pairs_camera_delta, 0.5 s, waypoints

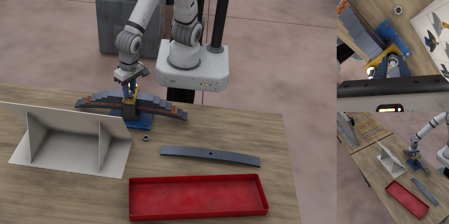R -151 -77 1413, -6 73 68, -64 49 -59, 24. Base. Camera 1059, 6 -74 -67

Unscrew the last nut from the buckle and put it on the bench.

position x=+0 y=+0 z=+0 rotation rx=+3.9 ry=-48.2 rz=-44.5 grip=-24 | base forward=+0 left=+0 turn_left=+0.0
